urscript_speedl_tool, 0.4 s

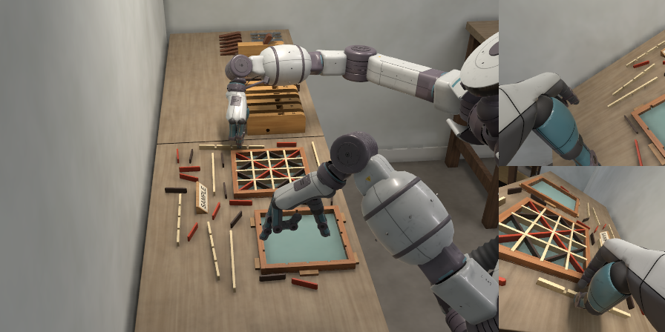R -50 1073 1764, 0 100 -8, -18 -8 -98, 1, tips 21 43 153, 24 74 155, 9 54 93. L 86 876 1043, 0 100 0, 100 0 7, 83, tips 22 14 152, 22 -126 154, 9 -55 93. Base. Camera 1109, -1 55 83, 100 2 0

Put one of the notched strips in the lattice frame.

speedl(in_tool([-0.001, -0.004, 0.030, 0.00, 0.00, 0.00]), a=5) # right
rq_move(255) # right
set_thumb([0.000, 0.010, 0.000]) # right
set_index([0.000, -0.007, 0.000]) # right
set_middle([0.000, 0.000, 0.000]) # right
speedl(in_tool([0.000, 0.000, 0.000, 0.00, 0.00, 0.00]), a=5) # left
rq_move(76) # left
set_thumb([0.000, 0.000, 0.000]) # left
set_index([0.000, 0.000, 0.000]) # left
set_middle([0.000, 0.000, 0.000]) # left
set_base([0.000, 0.000, 0.000])
